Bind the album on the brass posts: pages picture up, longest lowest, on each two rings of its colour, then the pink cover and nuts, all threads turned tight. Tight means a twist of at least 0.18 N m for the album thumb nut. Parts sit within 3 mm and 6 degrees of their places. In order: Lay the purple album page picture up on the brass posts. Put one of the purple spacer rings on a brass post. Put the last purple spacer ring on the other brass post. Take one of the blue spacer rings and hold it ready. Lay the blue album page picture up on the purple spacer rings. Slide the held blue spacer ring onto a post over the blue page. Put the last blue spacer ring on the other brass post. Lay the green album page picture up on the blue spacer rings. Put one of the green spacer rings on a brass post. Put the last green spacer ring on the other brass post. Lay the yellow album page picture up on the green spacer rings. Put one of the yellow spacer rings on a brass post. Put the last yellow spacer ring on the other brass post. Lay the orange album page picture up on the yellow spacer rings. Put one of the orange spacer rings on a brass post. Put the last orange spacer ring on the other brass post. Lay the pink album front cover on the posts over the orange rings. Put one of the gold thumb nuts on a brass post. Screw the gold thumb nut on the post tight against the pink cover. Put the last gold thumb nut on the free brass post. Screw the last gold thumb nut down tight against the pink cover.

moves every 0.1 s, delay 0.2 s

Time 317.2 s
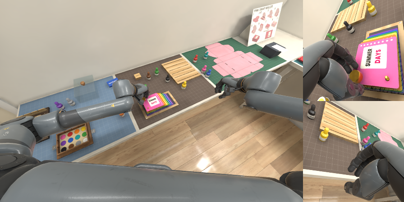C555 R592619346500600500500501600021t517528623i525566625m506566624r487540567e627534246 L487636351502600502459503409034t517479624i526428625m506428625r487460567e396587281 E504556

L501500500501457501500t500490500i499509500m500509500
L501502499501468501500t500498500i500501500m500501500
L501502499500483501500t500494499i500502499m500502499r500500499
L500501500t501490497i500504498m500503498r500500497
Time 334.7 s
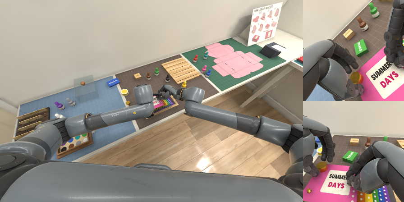C555 R511637352439579493475489596000t516541623i524552625m506549623r487541561e610581272 L487636351499600504529504404034t517478623i526429625m506428625r487460566e413598286 E504556

Le518525477
L500500501e522527474
Le525524473
Le526521473
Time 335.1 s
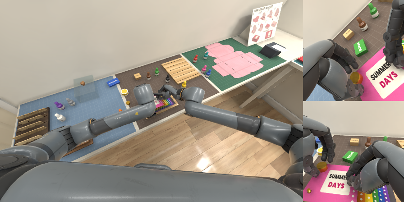C555 R511637352439579493475489596000t516541623i524552624m506549623r487541561e610581272 L487636351499600503529503404034t517478623i526429625m506428625r487460566e417604281 E504556

Le519513482
hold
hold
L499501500501495500500
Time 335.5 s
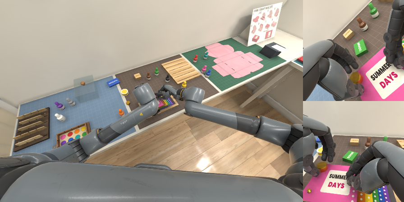C555 R511637352439579493475489596000t516541623i524552624m506550623r487541561e610581272 L487636351499600503529503404034t517478623i526429625m506428625r487460566e427613271 E504556

L499502499500490500500
L500503499500488500500
L501503501500489500500t500498500i500504500m500503500
L501504501t500495500i499506500m500505500
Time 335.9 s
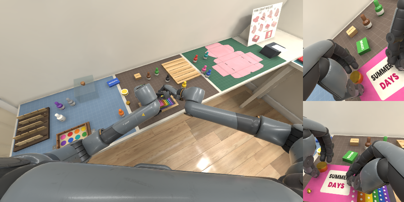C555 R511637352439579493475489596000t516541623i524552624m506549623r487541561e610581272 L487637351499600503537503407034t517478623i526429625m506428625r487460566e429614270 E504556

L500504501m500505500
R501504500 Lt501495500i499506500m500505500
Lt501494500i500501500m500505500
L499505501500501501500t501494500m500501500
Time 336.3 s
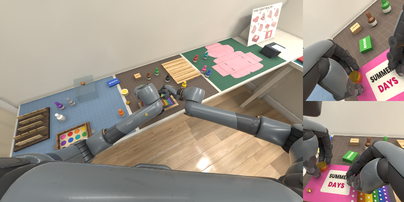C555 R511637352439579493475489596000t516541623i524552624m506550623r487541561e610581273 L487637351499600503544503410028t516477624i525434625m506433625r487460566e432614271 E504556

L500505500500502501500t501493499m500499499
L500505500500509501500t501492499
L499505501500517500500
L498505501500524500500t501493500
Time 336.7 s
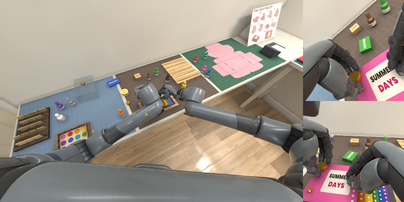C555 R511637352439579493475489596000t516541623i524552624m506550623r487541561e610581273 L487637351499600503542503409026t516476624i525433625m506433625r487460566e432614271 E504556

Rt500503499 L498505500500530501500
L497505500500533501500t499494499i500505499m500503499
L497505501500533501500t499483494i499511497m500509497r500499498e464485500
Rt501504500 L497505501500533500500t500472488i499516494m500515494r500500497e465482503
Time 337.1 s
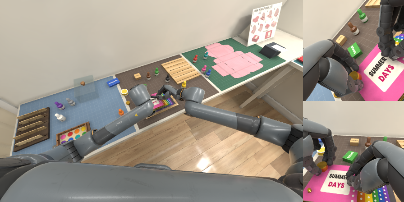C555 R511637352439579493475489596000t516541623i524552624m506550624r487541561e610581273 L487637351500600503506503400020t519470624i525434625m506432624r487460566e422612269 E504556

L496504502500533500500t500469486i499516494m500517493r500500497e467480505
L496504502500533500500t499471487r500500497e470478508
Rt500503499 L496503503500533500500t498473488r500500497
L496503504501533500500t497475489i499511496m500518492r500500497
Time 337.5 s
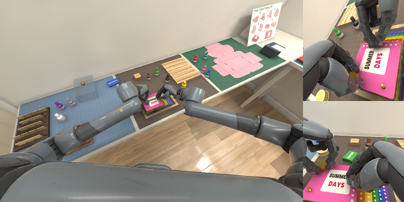C555 R511637352439579493475489596000t516541623i524552625m506551624r487541561e610581273 L488637351502600503459503409012t521465622i525440623m506433624r487460563e409605271 E504556

L495502505501533500500t496476489i499507497r500500497
L495502505500533501500
L495502505500532501500t493479490r500499498
L495502506500527500500t498478489i499509497m500515494r500499498
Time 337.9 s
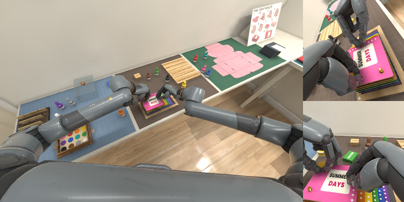C555 R511636352439579493475489596000t516542623i524552625m506551624r487541561e610581273 L488637351503600502421504439003t524460620i524446621m506435623r487460559e399595277 E504556

L494501506500521500500
L494501506501512500500t497483492m500513495r500499499
Rt500502499 Li499512496m500513495
Lt496483491m500514494r500499499
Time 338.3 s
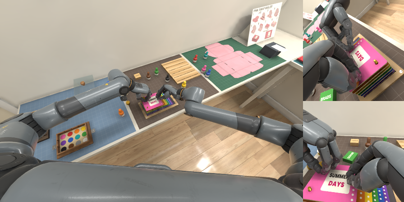C555 R511636352439579493475489596000t516542623i524552625m506551624r487541561e610581273 L488637350504600500405504468000t525453618i524444622m506439623r487459557e397586285 E504556

Lt496482491i499514495
Lt498483492
Lt497492497i499507497m500508496r500500502
Lt494511503i501495500m500498499r500502506
Lt492524505i501486501m500490501r500501507
L495502506t491527505i501487501m500489501r500501506
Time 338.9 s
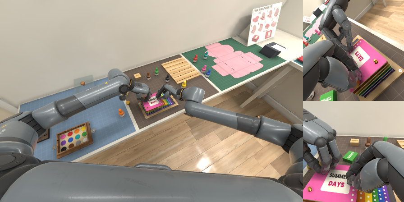C555 R511637352439579493475489596000t516541623i524552625m506551624r487541561e610581273 L488637351504600501404504472000t526452619i524443624m506439624r486458557e397585285 E504556

Lt490531505i501489501r500501505
Lt489532504m500497500
Lt487532503i500499500r500500502
Lt493509500
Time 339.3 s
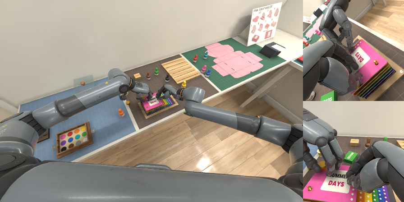C555 R510636352439579493475488596000t516541623i524552625m506551624r487541561e610581273 L488636351504600501404504472016t525461620i526429624m506428625r487460565e397586286 E504556

Lt500494500
Lt503489500i500502500
Lt503491500
hold
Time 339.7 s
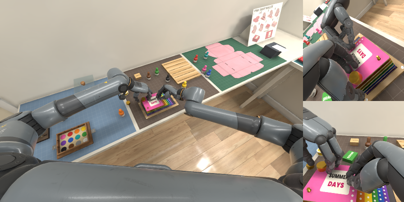C555 R511637352439579493475489596000t516541623i524552624m506549623r487541561e610580272 L487637352504600502404504471043t513487624i526427624m506428624r487460567e397585285 E504556

L499502500499499500500t501498500
L499499501499490500500
L499497501500480501500
L500497500500470501500
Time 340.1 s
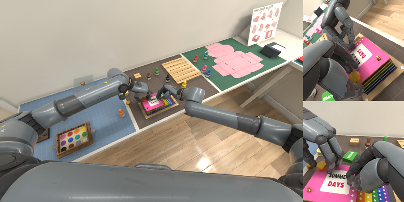C555 R511637352439579493475489596000t516541623i524552624m506549623r487541561e610580272 L487637352504600501404504471034t516479624i526428625m506428624r487460567e397585285 E504556

L500499499500464500500
Rt501503499 L501501500501466500500i500499500
L501503500501474500500t500498500i500502500m500502500
L501504501501486500500t500495500i500504500m500505500
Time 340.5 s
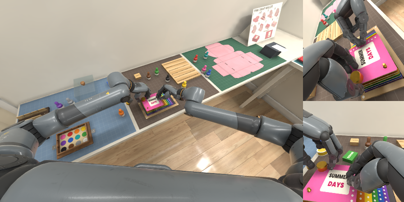C555 R511637352439579493475489596000t516541623i524552624m506549623r487541561e610580272 L486636352503600502424503435033t517478624i526429624m506428624r487460567e397591278 E504556

L500504501
Lt500496500i500504500m500505500
Lt500496500i500504500m500505500
Lt500501500i500505500m500505500
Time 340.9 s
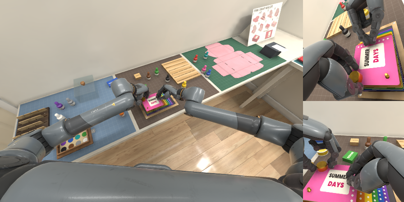C555 R511637352439579493475489596000t516541623i524552625m506549623r487541561e610580272 L487637352502600504442504419026t517475624i525432625m506432624r487460567e401598274 E504556

L499503500499502501500i499505500m500505500
L499503500499508501500i499506500m500499500
L499503500499514500500i499506500m500499500
L499503500499521500500i499507500
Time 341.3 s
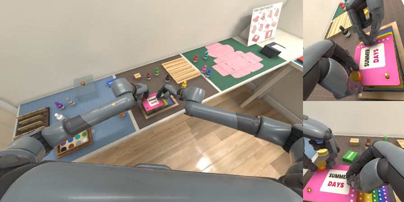C555 R511637352439579493475489596000t516541623i524552625m506549623r487541561e610580272 L487637352502600504441504419023t517475624i525435625m506437625r487460567e401597275 E504556

L499504500499525501500t501492499i500505499m500504499
L499504500499527501500t502479494i499511495m500510496r500500497
L499504499499527501500t503467488i499517493m500515493
L499504499499524500500t503465486i498519492m500514493r500500497
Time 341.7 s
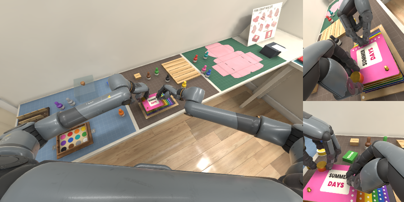C555 R511637352439579493475489596000t516541623i524552625m506549623r487541561e610580272 L487637352503600503421504439022t517476624i525437626m506437625r487460567e397590279 E504556

L500503499499519500500i498520492r500500497
L500503498499511501500m500511495r500500497
Lr500500497
Lr500500497
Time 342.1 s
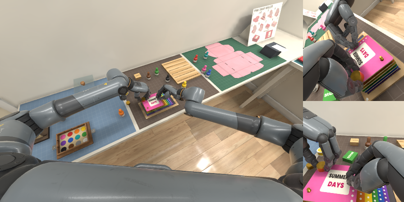C555 R511637352439579493475489596000t516541623i524552624m506549623r487541561e610580272 L487637352505600502406505467016t518472623i525437625m506442623r487460563e396583285 E504556

hold
Lt502474491i499515495m500509496
Rt501504499 L500501498t500491498i500505499m500503499r500500501
L499499498t500501500i500499500m500499500
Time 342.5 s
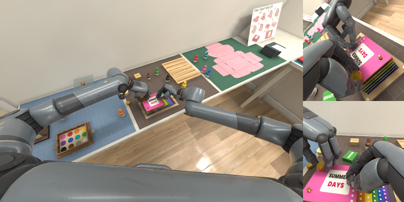C555 R511637352439579493475489596000t516541623i524552624m506549623r487541561e610580272 L487637352504600501405505470016t517472623i525437625m506442623r487460559e396583286 E504556

Lt500501500i500499500
L500499499500499501500t500502500i500499500m500499500
L501498499500491500500t500502499i500499499m500499499
L501498499500481500500t500505499i500495499m500494499r500500501
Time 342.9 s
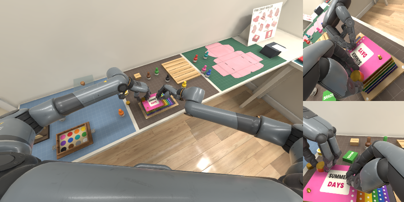C555 R511637352439579493475489596000t517541623i524552625m506549623r487541561e610580272 L486636352504600501405504470021t517474624i525434625m506439624r487460560e396583286 E504556

L500499499500471500500t500505500i501493499m500490500r500500504e501519480
L500500499500465500500t500503501i500495500m500491501r500500505
Rt500503499 L501501499501466500500t500500501m500495501r500500504
L501503500501473500500t500496500i500502500m500502501r500500503
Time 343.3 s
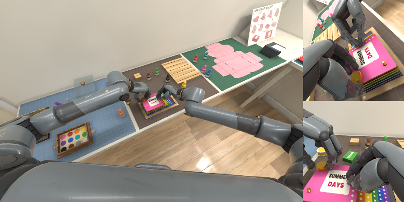C555 R511637352439579493475489596000t517541623i524552625m506549623r487541561e610581272 L486636352503600502419503441032t517479623i526429624m506431624r487460563e396587281 E504556

L501503501500485500500t500493500i500505500m500504500
L500503501m500505500
Lt499496500i500504500m500505500
Rt501504499 L500501500500502500500t500501500i500505500m500505500
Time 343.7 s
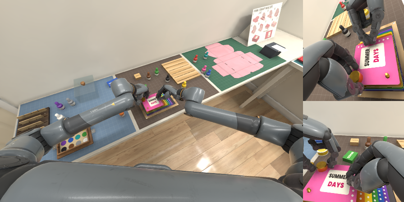C555 R511637352439579493475489596000t516541623i524552624m506549623r487541561e610581272 L486637352502600503442504418027t517475624i526431625m506431624r487460566e400597275 E504556

Lt500502500m500505500
L500501501500502500500i500503500m500505500
L500501501500507501500t500494499i500503499m500502499
L500501500500514501500t501480494i499509497m500507496r500500498
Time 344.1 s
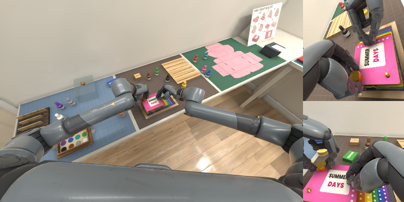C555 R511637352439579493475489596000t517541623i524552625m506549623r487541561e610581272 L486637352503600503441504419022t517475624i525435625m506437625r487460567e400596275 E504556

Rt500503499 L500502500500520500500t503469489i499515495m500513494r500500497
L500501501499525500500t503467487i499517494m500514493r500500497
L500501501499527500500i499517494m500514493r500500497
L500501501499527500500r500500497
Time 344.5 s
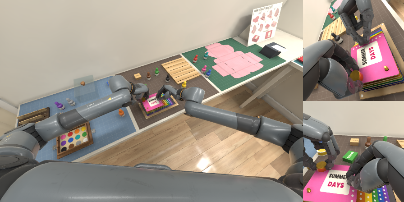C555 R511637352439579493475489596000t516541623i524552625m506549623r487541561e610581272 L486637352503600503424504435017t518471623i525436624m506439624r487460564e398592278 E504556

L500501500500523500500r500500497
L501501500500518500500r500500497
L501500500500511501500
Rt501504499 Lr500499497
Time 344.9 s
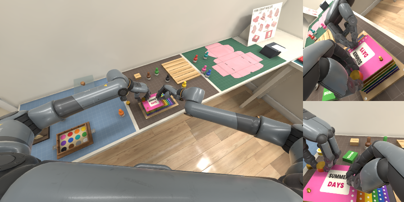C555 R511637352439579493475489596000t516541623i524552624m506549623r487541561e610581272 L486637352504600502406505465016t519471623i525436624m506439624r487460561e395583285 E504556

hold
hold
L500501500499512500500t500468487r500499499
Rt500503499 L500501500499525501500
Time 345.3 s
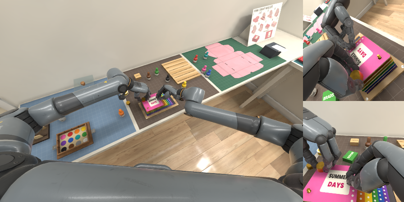C555 R511637352439579493475489596000t517541623i524552625m506549623r487541561e610581272 L487637352504600502404504471016t519471623i525436624m506439624r487459557e396582286 E504556

L500501500500530501500
L500501500500528501500
L500501500500518500500
hold
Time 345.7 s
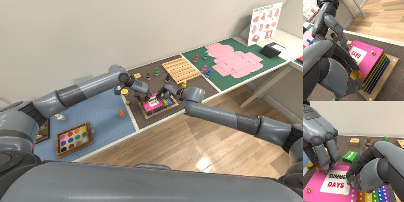C555 R511637352439579493475489596000t516541623i524552625m506549623r487541561e610581272 L487637352504600500400504503016t519471623i525436624m506439624r487458557e399580291 E504556

L500501500500502501500
Lt498469487i499518494r500499500
hold
L500501500500503500500
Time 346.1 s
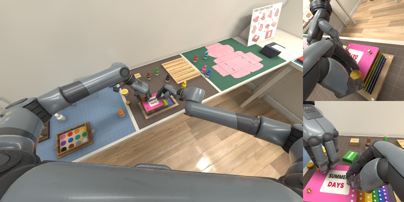C555 R511637352439579493475489596000t516541623i524552625m506549623r487541561e610581272 L487637352504600499401504514016t520471623i525436624m506439624r487458557e401579294 E504556

Rt501504499 L500501500500513501500
L500501500501524501500
L500501500501529501500t496468486
L500501500500529500500
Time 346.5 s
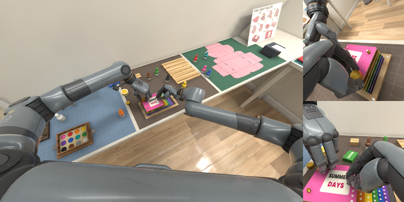C555 R511637352439579493475489596000t517541623i524552625m506549623r487541561e610581272 L487637352504600499403504525017t521471623i525436624m506439624r486457557e403579296 E504556

L500501499500519500500t497468486
Rt500503499
L499501499
hold
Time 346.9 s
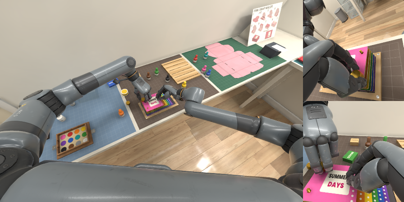C555 R511637352439579493475489596000t517541623i524552625m506549623r487541561e610581272 L487637352503600498415504553016t527471623i525436625m506440624r486457557e410578302 E504556

L499501500501504500500
L499501500501514500500
L499501500500525500500
L499501500500531500500t493466485i498520493m500515493
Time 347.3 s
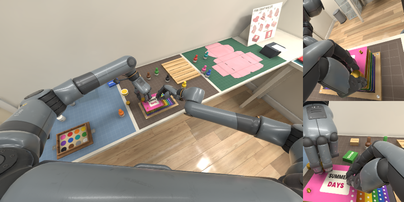C555 R511637352439579493475489596000t516540623i524552624m506549623r487541561e610581272 L487637352503600498417504556016t528470623i525436625m506440624r486457557e411578302 E504556

L499501500501530500500
L498500500501519500500
Lt486467486
hold
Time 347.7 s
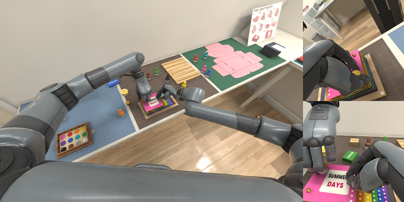C555 R511637352439579493475489596000t516541623i524552625m506549623r487541561e610581272 L487637351502600496445504583012t535468622i525437624m506442623r486457557e420577308 E504556

Lt484467486i498519493m500514493
Rt501504499 Lt489473490i499515496m500511495
Lt496491498i500505499m500504498
Lt500501500i500499500m500499500
Lt500502500i500498500m500498500
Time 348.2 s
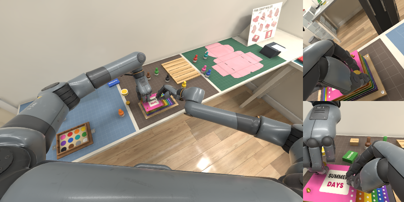C555 R511637352439579493475489596000t517541623i524552625m506549623r487541561e610581272 L488637351502600497446504584011t535468623i525437625m506443624r486457557e422577309 E504556

Rt500503499 Lt500503500i500498500m500497500
Lt500503500i500498500
L498501502t497506500i501495499m500494499r500501501
Lt490508501i501490500m500488500r500501505
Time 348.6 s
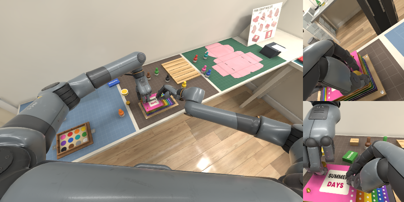C555 R511637352439579493475489596000t517541623i524552625m506549623r487541561e610581272 L487637351502600497447504585016t536470623i525435625m506439624r486457557e422577309 E504556

Lt487507501i501490500m500488500r500501505
Lt488504501i501492500m500493501r500501505
Lt491501500i500495500m500499500r500501505
Li500502500m500502500r500501504
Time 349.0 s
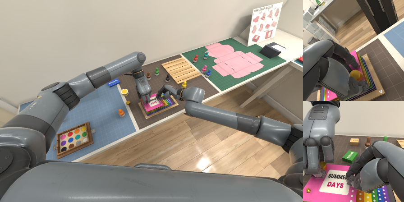C555 R511637352439579493475489596000t516541623i524552625m506549623r487541561e610581272 L487637351502600497447504585033t527477624i526426625m506428624r487458561e422576309 E504556

Lt497500500i499505500r500501503
Li499505500
Lt499500500i500504500
L500500501500499500500
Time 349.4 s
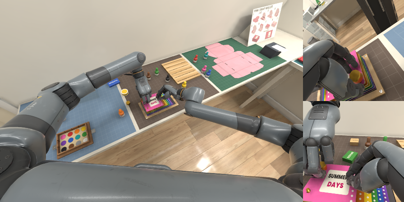C555 R511637352439579493475489596000t516541623i524552625m506549623r487541561e610581272 L487637352502600497447504585035t518478624i526426624m506428624r487460566e422576309 E504556

L500498500500490500500
L500497500500480500500
L500498500500470500500e472502486
L499499500500464500500i500499500
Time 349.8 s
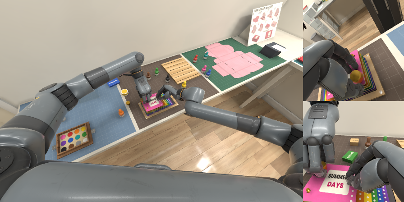C555 R511637352439579493475489596000t516541623i524552625m506549623r487541561e610581272 L487637351502600497442504582033t517478624i526429624m506428624r487460566e420577308 E504556

L499501499500467500500
L500503499500474499500t500498500i500502500m500502500
Rt500504499 L501503500500485499500t500495500i500504500m500504500
L500503501i500504500m500504500
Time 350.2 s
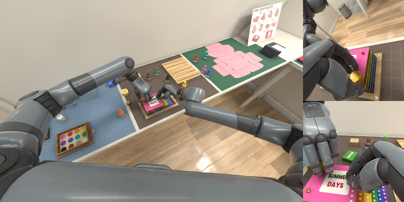C555 R511637352439579493475489596000t516541623i524552625m506549623r487541561e610580272 L487636351503600498410503543033t517478624i526428624m506428624r487460566e409578301 E504556

Lt500495500i500504500m500504500
L500501500500502500500t500496500i500504500m500504500
Rt501504499 L500501500t500499500i500504500m500504500
L500501500500502500500t500501500i500502500m500505500
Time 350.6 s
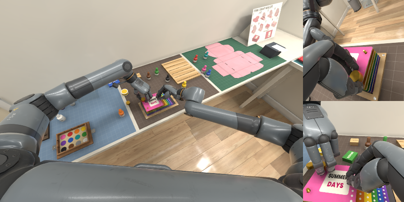C555 R511637352439579493475489596000t516541623i524552625m506549623r487541561e610580272 L487637352504600499406504535024t517474624i525432625m506433624r487460566e406579298 E504556

L500501501500507500500i500499500m500505500
Rt500503499 L500501501500514500500t500493498i500503499m500502499
L500501501500521500500t501480494i499510497m500506496r500500498
L500501501500525500500t502474491i499514496m500509495r500500497
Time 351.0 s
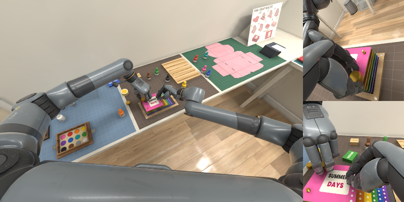C555 R511637352439579493475489596000t517541623i524552625m506549623r487541561e610580272 L487637352504600499410504542022t517474624i525434625m506438625r487460566e407579299 E504556

L501501501500527501500t502473491m500510496r500500497
L501501500500526501500t502471489i499515495m500511495r500500497
L500501500500523500500t502469487i499518494m500512495r500500497
L499501500500518500500t500468486i498519493r500500497
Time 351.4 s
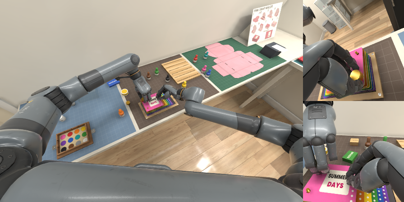C555 R511637352439579493475489596000t516541623i524552625m506549623r487541561e610580272 L487637352503600498427504568017t518471623i525435624m506439623r487460564e415578305 E504556

L499501499500510500500m500512494r500500497
L499501499500504501500
Lr500499498
hold
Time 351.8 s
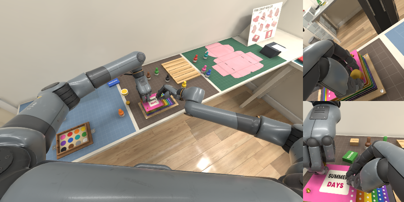C555 R511637352439579493475489596000t516541623i524552625m506549623r487541561e610580272 L487637352503600497447504585016t521470623i525435624m506440623r487460560e422576309 E504556

Lt498476491i499515495m500509496
L499499499t499492498i500505499m500503499
L499498499t500501500i500499500m500499500r500501501
Lt500501500i500499500m500498500
L499498500501498500500t500501500i500498500m500498500
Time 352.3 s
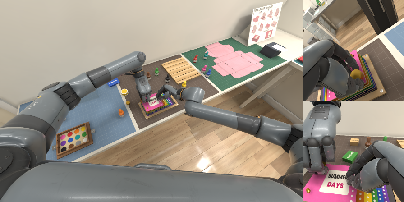C555 R511637352439579493475489596000t516541623i524552625m506549623r487541561e610580272 L487637351502600497447504585018t521471623i525434625m506440624r487459558e422576309 E504556

L499498500501489500500t500501500i500498500m500498500e488498496
L499498500500480500500t499505500i501495500m500494500r500500501
L499499500500470500500t497506500m500491500r500500504
L499500500500464500500i500498500r500500505
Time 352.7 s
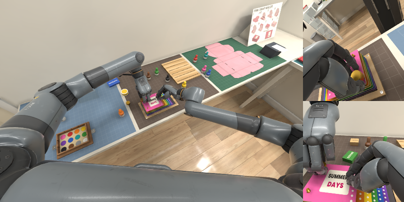C555 R511637352439579493475489596000t516541623i524552625m506549623r487541561e610581272 L487636352502600498439503579023t521474624i526431625m506436624r487460559e420576308 E504556

L499502500500467499500t497502500m500497500r500500505
L500503500500474499500t498495500i500503500m500503501r500500504
L500503500500486499500t499494500i499505500
Rt501504499 L500503500t500494500i499505500m500505500
